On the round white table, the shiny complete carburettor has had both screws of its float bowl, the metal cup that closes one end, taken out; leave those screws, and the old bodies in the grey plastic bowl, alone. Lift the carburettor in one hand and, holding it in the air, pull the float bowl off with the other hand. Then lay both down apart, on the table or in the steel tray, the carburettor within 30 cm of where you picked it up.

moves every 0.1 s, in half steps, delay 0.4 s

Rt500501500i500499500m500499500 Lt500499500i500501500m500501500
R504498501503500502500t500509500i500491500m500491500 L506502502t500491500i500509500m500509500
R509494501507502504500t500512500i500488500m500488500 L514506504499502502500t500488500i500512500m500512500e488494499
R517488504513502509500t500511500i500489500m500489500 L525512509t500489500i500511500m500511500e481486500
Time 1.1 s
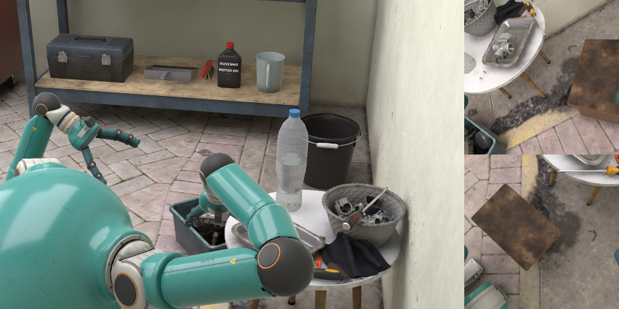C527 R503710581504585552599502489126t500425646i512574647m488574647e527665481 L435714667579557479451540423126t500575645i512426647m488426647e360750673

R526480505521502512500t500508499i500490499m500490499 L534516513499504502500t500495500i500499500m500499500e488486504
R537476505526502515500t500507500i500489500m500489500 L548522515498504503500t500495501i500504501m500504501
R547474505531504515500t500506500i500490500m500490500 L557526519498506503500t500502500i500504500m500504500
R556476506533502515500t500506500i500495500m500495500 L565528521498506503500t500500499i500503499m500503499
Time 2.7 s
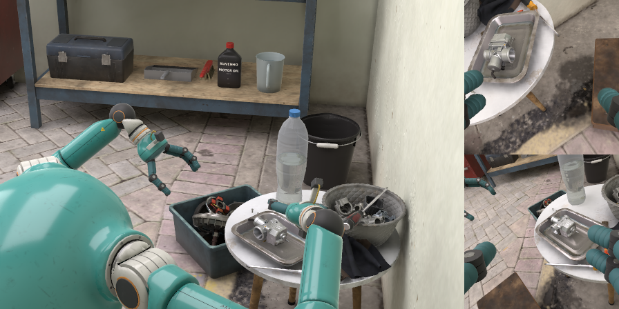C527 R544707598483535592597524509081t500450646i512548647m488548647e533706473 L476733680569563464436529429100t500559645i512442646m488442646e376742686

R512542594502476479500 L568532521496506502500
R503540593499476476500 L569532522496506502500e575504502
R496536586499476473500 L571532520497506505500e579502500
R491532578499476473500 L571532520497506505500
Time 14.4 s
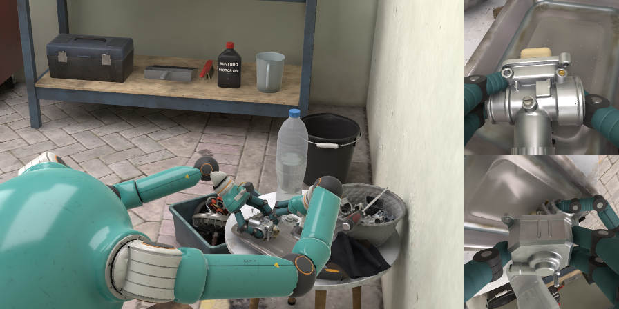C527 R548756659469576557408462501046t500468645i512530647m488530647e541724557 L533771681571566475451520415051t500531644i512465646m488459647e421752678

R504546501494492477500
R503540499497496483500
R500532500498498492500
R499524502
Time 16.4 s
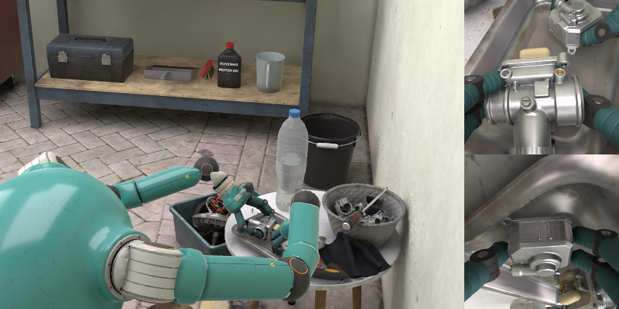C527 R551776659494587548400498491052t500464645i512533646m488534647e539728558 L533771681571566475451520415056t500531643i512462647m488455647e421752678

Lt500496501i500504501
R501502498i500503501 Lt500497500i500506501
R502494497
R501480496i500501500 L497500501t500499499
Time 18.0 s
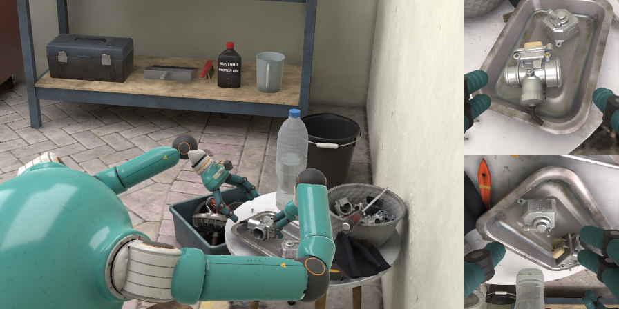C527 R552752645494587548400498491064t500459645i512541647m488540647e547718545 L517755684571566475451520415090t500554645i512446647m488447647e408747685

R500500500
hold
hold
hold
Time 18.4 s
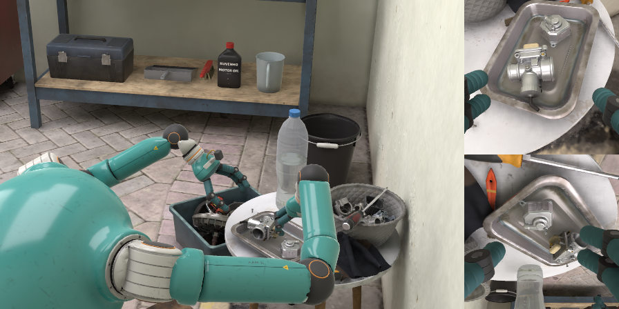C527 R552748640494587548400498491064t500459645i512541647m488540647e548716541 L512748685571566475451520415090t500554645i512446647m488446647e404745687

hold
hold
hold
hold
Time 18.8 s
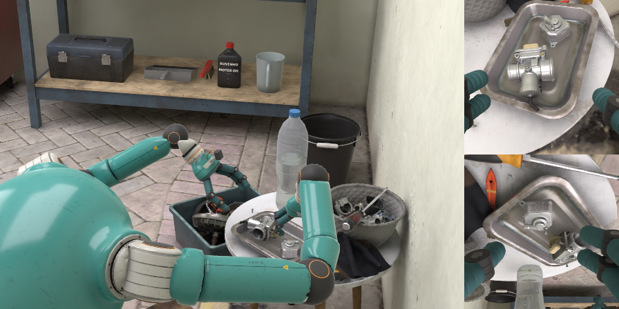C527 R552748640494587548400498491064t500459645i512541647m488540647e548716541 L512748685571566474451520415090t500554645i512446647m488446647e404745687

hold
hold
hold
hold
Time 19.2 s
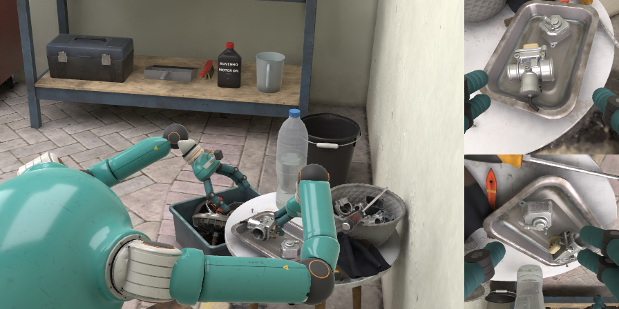C527 R552748640494588548400498491064t500459645i512541647m488540647e548716541 L512748685571566474451520415090t500554645i512446647m488446647e404745687

hold
hold
hold
hold
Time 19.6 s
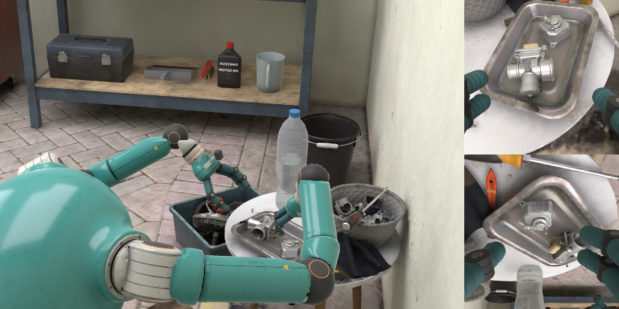C527 R552748640494587548400498491064t500459645i512541647m488540647e548716541 L512748685571566474451520415090t500554645i512446647m488446647e405745687

hold
hold
hold
hold
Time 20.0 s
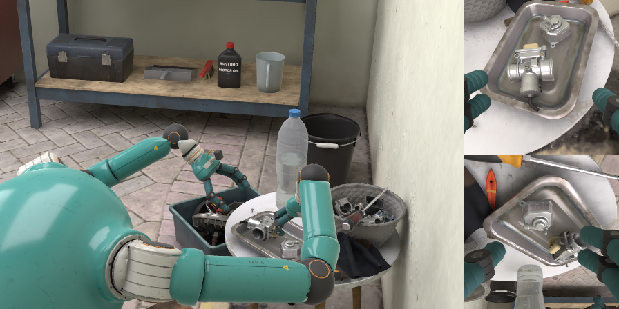C527 R552748640494587548400498491064t500459645i512541647m488540647e548716541 L512748685571566474451520415090t500554645i512446647m488446647e405745687

done
